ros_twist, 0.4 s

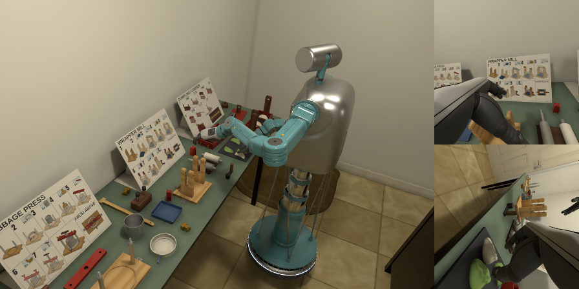R 372 20 55, 61 -11 -79, 17 99 0, 29, tips 15 16 125, 15 77 125, 6 43 74. L 449 346 276, 25 -44 -87, -87 -49 0, 96, tips 15 12 123, 21 -106 124, 4 -106 125. Base. Camera -128 1557 1175, 33 -76 -56, -90 -44 7

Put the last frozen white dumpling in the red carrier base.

right_twist: {linear: {x: -0.002, y: 0.002, z: -0.050}, angular: {x: 0.00, y: 0.00, z: 0.00}}
right_gripper: {position: 0.029}
right_thumb: {thumb_x: 0.000, thumb_y: 0.000, thumb_z: 0.000}
right_index: {index_x: 0.000, index_y: 0.000, index_z: 0.000}
right_middle: {middle_x: 0.000, middle_y: 0.000, middle_z: 0.000}
left_twist: {linear: {x: 0.000, y: 0.000, z: 0.000}, angular: {x: 0.00, y: 0.00, z: 0.00}}
left_gripper: {position: 0.096}
left_thumb: {thumb_x: 0.000, thumb_y: 0.000, thumb_z: 0.000}
left_index: {index_x: 0.000, index_y: 0.000, index_z: 0.000}
left_middle: {middle_x: 0.000, middle_y: 0.000, middle_z: 0.000}
cmd_vel: {linear: {x: 0.000, y: 0.000}, angular: {z: 0.000}}
